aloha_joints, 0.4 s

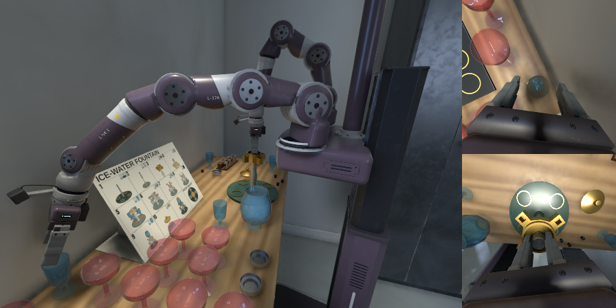R joints -13 14 32 122 1 12 165, 321 -128 228, 0 0 -100, 45 -89 0, 27. L joints 38 79 2 50 -24 29 -132, 533 610 138, 18 39 -90, 92 -40 0, 74. Torso joints 848. Base. Camera -31 761 507, 45 -84 -30, -88 -48 1
[0.657, 1.378, 0.036, 0.868, -0.427, 0.502, -2.303, 0.79, -0.223, 0.243, 0.567, 2.127, 0.021, 0.202, 2.875, 0.29, 0.848, 0.000, 0.000, 0.000]

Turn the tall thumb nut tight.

[0.657, 1.378, 0.037, 0.869, -0.428, 0.502, -2.302, 0.79, -0.223, 0.241, 0.565, 2.127, 0.015, 0.207, 2.847, 0.38, 0.848, 0.000, 0.000, 0.000]
